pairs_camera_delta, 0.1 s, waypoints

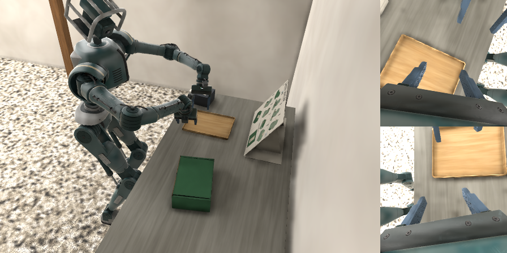R -17 -25 1659, 5 41 91, 99 8 -9, 80. L 57 -108 1756, -7 98 18, -99 -9 7, 75. Base. Camera 1136, 2 -79 -62

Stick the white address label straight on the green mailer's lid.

R: position x=+0 y=+0 z=+0 rotation rx=-0.1 ry=+0.2 rz=+0.0 | L: position x=+0 y=+0 z=+0 | base forward=-2 left=+38 turn_left=+0.0
